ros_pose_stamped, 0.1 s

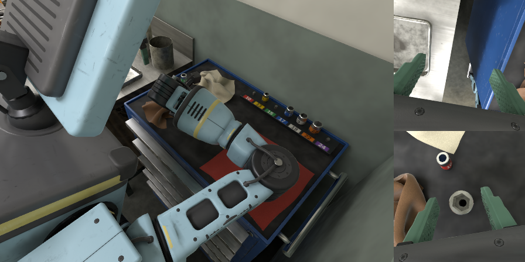R 471 11 211, 54 14 -83, 24 -97 0, 58. L 507 361 243, 5 0 -100, -4 -100 0, 88. Base. Camera 117 -381 761, 44 45 -78, 73 -69 1
right_pose: {position: {x: 0.4714, y: 0.0113, z: 0.2107}, orientation: {x: -0.950, y: -0.118, z: -0.287, w: 0.036}}
right_gripper: {position: 0.0576}
left_pose: {position: {x: 0.5071, y: 0.3613, z: 0.2428}, orientation: {x: 0.999, y: -0.019, z: 0.027, w: 0.001}}
left_gripper: {position: 0.0876}
base: {forward: 0.0000, left: 0.0000, turn_left: 0.000}

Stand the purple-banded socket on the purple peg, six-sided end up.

right_pose: {position: {x: 0.4753, y: 0.0123, z: 0.1867}, orientation: {x: -0.950, y: -0.118, z: -0.288, w: 0.036}}
left_pose: {position: {x: 0.5072, y: 0.3613, z: 0.2428}, orientation: {x: 0.999, y: -0.019, z: 0.027, w: 0.001}}
base: {forward: 0.0000, left: -0.0001, turn_left: 0.000}
